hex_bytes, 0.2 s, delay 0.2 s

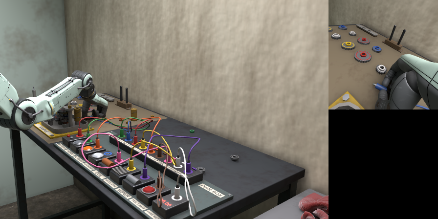R -326 479 1517, -25 95 18, 58 0 82, 1, tips 22 40 128, 24 68 131, 8 52 90, -13 48 80. Base. Camera 476, 1 27 96, 100 -2 0

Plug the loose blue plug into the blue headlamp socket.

8068017F4800800800FFF8068207F18077EB7F08018077DE8008017E4800800800
